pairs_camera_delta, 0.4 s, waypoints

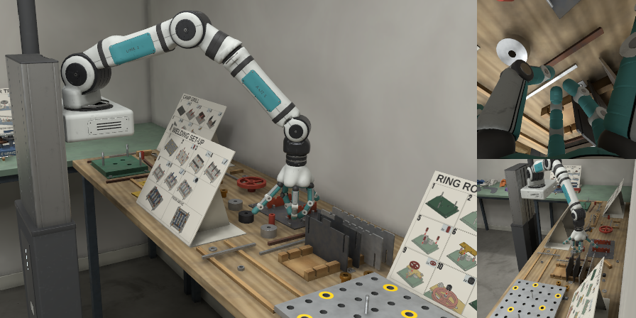R 163 157 1558, -1 96 27, 52 24 -82, 18, tips 0 -17 146, 113 -37 129, 10 14 147, -10 14 147, -113 -37 129. Base. Camera 654, 1 -96 -27

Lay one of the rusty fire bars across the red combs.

position x=+0 y=+70 z=+18 rotation rx=-0.1 ry=+0.1 rz=-0.3 index index_x=+0 index_y=+0 index_z=+0 middle middle_x=+0 middle_y=+0 middle_z=+0 ring ring_x=+0 ring_y=+0 ring_z=+0 little little_x=+1 little_y=+0 little_z=+0 | base forward=+0 left=+0 turn_left=+0.0
